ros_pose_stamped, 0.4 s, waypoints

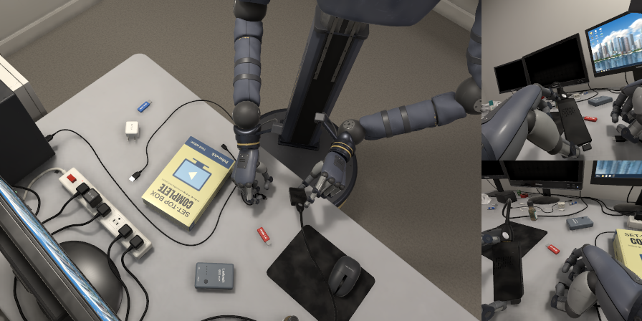R 425 -157 25, 26 57 -78, 92 -39 1, 11, tips 17 28 106, 17 65 108, 6 44 74, -10 40 66, -21 39 60. L 429 -56 71, 60 -52 -60, -73 -6 -68, 61, tips 15 5 124, 15 -97 125, 7 -45 63, -10 -43 56, -22 -42 51. Base. Camera 880 -230 1028, -48 0 -88, -14 99 7
right_pose: {position: {x: 0.4255, y: -0.1574, z: 0.0246}, orientation: {x: -0.786, y: -0.521, z: -0.281, w: 0.177}}
right_gripper: {position: 0.0114}
right_thumb: {thumb_x: 0.0171, thumb_y: 0.0281, thumb_z: 0.1062}
right_index: {index_x: 0.0174, index_y: 0.0654, index_z: 0.1080}
right_middle: {middle_x: 0.0062, middle_y: 0.0436, middle_z: 0.0745}
right_ring: {ring_x: -0.0099, ring_y: 0.0404, ring_z: 0.0664}
right_little: {little_x: -0.0214, little_y: 0.0390, little_z: 0.0600}
left_pose: {position: {x: 0.4286, y: -0.0558, z: 0.0705}, orientation: {x: -0.581, y: 0.681, z: -0.441, w: 0.065}}
left_gripper: {position: 0.0611}
left_thumb: {thumb_x: 0.0149, thumb_y: 0.0051, thumb_z: 0.1244}
left_index: {index_x: 0.0146, index_y: -0.0968, index_z: 0.1250}
left_middle: {middle_x: 0.0066, middle_y: -0.0453, middle_z: 0.0628}
left_ring: {ring_x: -0.0099, ring_y: -0.0428, ring_z: 0.0558}
left_little: {little_x: -0.0220, little_y: -0.0419, little_z: 0.0509}
base: {forward: 0.0000, left: 0.0000, turn_left: 0.000}

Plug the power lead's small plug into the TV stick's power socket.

right_pose: {position: {x: 0.4252, y: -0.1574, z: 0.0246}, orientation: {x: -0.787, y: -0.521, z: -0.280, w: 0.177}}
right_gripper: {position: 0.0113}
right_thumb: {thumb_x: 0.0172, thumb_y: 0.0281, thumb_z: 0.1062}
right_index: {index_x: 0.0175, index_y: 0.0645, index_z: 0.1074}
right_middle: {middle_x: 0.0060, middle_y: 0.0437, middle_z: 0.0748}
right_ring: {ring_x: -0.0100, ring_y: 0.0407, ring_z: 0.0660}
right_little: {little_x: -0.0211, little_y: 0.0391, little_z: 0.0595}
left_pose: {position: {x: 0.4283, y: -0.0556, z: 0.0705}, orientation: {x: -0.582, y: 0.681, z: -0.440, w: 0.065}}
left_gripper: {position: 0.0458}
left_thumb: {thumb_x: 0.0165, thumb_y: -0.0291, thumb_z: 0.1251}
left_index: {index_x: 0.0168, index_y: -0.0652, index_z: 0.1250}
left_middle: {middle_x: 0.0066, middle_y: -0.0454, middle_z: 0.0628}
left_ring: {ring_x: -0.0100, ring_y: -0.0430, ring_z: 0.0555}
left_little: {little_x: -0.0216, little_y: -0.0420, little_z: 0.0511}
